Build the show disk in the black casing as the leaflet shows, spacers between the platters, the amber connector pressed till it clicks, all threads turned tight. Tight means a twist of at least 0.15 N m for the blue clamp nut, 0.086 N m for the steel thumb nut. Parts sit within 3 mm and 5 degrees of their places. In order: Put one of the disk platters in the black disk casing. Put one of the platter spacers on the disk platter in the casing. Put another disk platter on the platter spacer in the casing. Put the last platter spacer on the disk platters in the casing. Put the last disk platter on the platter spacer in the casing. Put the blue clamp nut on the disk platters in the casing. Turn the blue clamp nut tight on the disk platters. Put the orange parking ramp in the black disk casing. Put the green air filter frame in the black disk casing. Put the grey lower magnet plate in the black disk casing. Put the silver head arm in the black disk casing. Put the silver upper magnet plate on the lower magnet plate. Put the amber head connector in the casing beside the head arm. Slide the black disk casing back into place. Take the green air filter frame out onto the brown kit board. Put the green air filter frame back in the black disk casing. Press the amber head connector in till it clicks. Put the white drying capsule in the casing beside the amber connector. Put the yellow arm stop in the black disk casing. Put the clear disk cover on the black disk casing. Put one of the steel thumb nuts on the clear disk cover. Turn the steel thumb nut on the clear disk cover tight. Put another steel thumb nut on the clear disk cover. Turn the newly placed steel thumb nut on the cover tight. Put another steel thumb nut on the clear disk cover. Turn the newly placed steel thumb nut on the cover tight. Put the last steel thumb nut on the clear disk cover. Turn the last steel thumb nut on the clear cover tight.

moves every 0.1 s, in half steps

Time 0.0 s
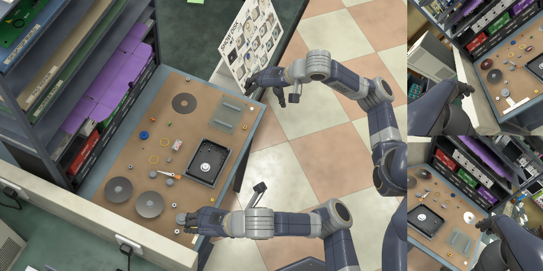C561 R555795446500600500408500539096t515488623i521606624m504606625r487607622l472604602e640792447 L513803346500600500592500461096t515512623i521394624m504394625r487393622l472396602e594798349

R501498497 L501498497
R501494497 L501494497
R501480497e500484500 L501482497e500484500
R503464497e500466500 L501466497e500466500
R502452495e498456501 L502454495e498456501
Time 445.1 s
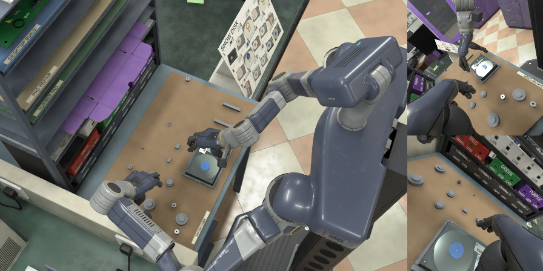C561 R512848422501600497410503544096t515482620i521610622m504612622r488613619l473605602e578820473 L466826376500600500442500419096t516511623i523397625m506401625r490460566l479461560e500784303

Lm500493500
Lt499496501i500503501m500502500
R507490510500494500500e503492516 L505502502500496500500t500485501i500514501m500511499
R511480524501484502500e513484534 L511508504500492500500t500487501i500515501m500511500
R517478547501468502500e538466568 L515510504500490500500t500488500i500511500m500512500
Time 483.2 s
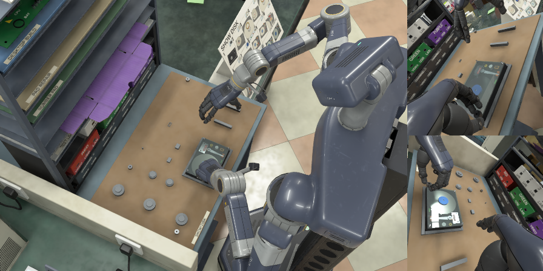C561 R525840458500600500409500458096t515482620i521610622m504612622r488613619l473606601e615778509 L517853403500600500553500415012t515467625i524439626m506441626r490460566l479461560e539820304

L499498498501470502500t500499500i500507500m500506500
L499500498500482500500i500506500m500501500e499502507
Lt500500499i500507499m500500499
Lt501492498i499503499m500504498l500500499
L501500497500508500500t501487497i499504498m500507497r500500497l501500497
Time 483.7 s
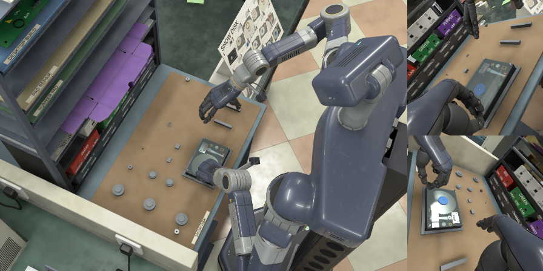C561 R525840458500600500409500458096t515482620i521610622m504612622r488613619l473606601e615778509 L517853403500600500562500422008t515467625i524446626m506443626r490460566l478461560e540821306

L503500497500526500500t501489497i499502498m500505498
L503500497500540500500t501489497i499504498r500500497
L502500499500552500500m500505498r500500497l501500497
L502500499500558500500
L502500499500560500500t500490497i498505498r500500497e436456485
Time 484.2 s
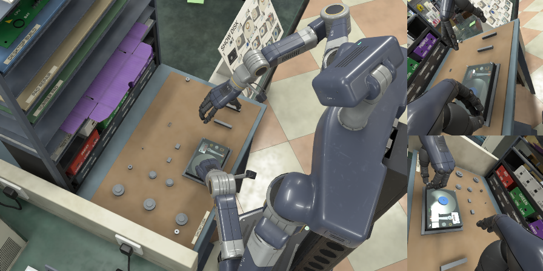C561 R525840458500600500409500458096t515482620i521610622m504612622r488613619l473606601e615778509 L517853403500600499527499404006t515465625i524445625m506443626r490460561l479461555e529813301

L502500499500562500500t500488496i498506498m500506497r500500497l500500498
L502500499502562499500t500487496m500507497l500500498
L501500497502564499500t501486496i499507498r500499497l500499498e432448510
L501500497502566499500
L502500499500570500500m499507497l500499499
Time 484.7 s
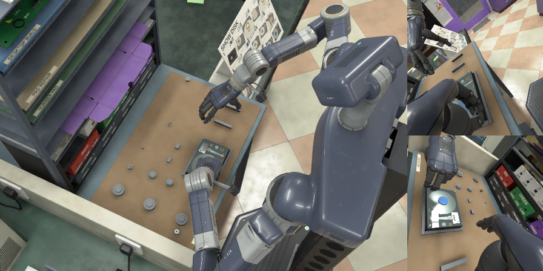C561 R525840458500600500409500458096t515482620i521610622m504612622r488613619l473606601e615778509 L517853403500600500461500408005t515465625i524445626m507444625r491459557l479460552e510800302

L502500499500576500500r499499499l500499499
L502500499501582497500
L502500499499588498500
L502500499500594500500t500487495r500498499l500499499
L502500499500598500500e453476594
